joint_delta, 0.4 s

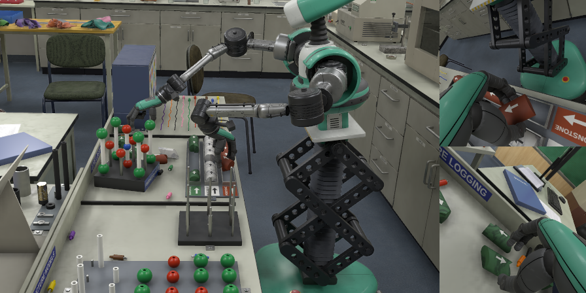R joints 104 26 -121 74 -129 29 -110, 699 -98 862, 22 5 -97, 95 21 22, 46, tips 15 16 124, 24 77 126, 6 77 126, -10 40 66, -21 39 59. L joints 90 69 -94 100 122 -87 -104, 390 270 874, 1 0 -100, 66 75 0, 31, tips 15 -24 124, 23 -70 125, 6 -70 126, -10 -42 58, -22 -41 53. Torso joints 234. Base. Camera 492 1932 1562, -5 -93 -36, -100 4 3

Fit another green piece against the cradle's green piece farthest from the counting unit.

R500501501503496502504500t500500500m500499500r500500499l500500500 L521428477495443361293484t501491498i500505499m500504499r500500499l501499499 B500500500
